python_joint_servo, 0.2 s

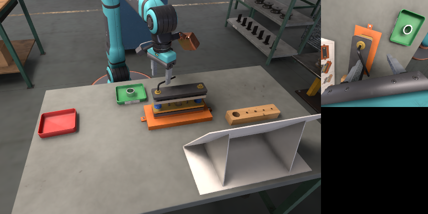R joints -33 3 92 0 84 -103, 588 338 182, 0 0 -100, -70 -72 0, 70. Camera 1274 381 668, -72 -5 -69, -8 100 1
arm.servo_j([-0.570, 0.045, 1.614, -0.001, 1.474, -1.800])
arm.gripper.move(0.070)

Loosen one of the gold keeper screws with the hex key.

arm.servo_j([-0.526, -0.009, 1.675, -0.002, 1.473, -1.742])
